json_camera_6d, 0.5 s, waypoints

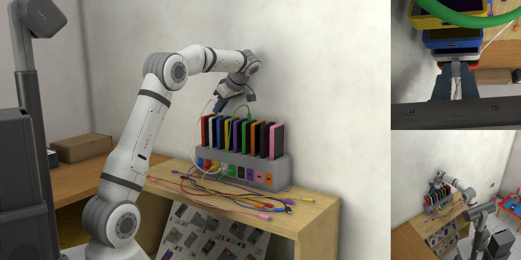R 83 -76 1489, -39 65 65, -68 27 -68, 12. Camera 532, -4 -97 -24
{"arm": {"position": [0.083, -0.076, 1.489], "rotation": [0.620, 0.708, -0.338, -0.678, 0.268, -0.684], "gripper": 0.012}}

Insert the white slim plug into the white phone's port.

{"arm": {"position": [0.082, -0.061, 1.493], "rotation": [0.618, 0.709, -0.340, -0.674, 0.254, -0.694], "gripper": 0.000}}
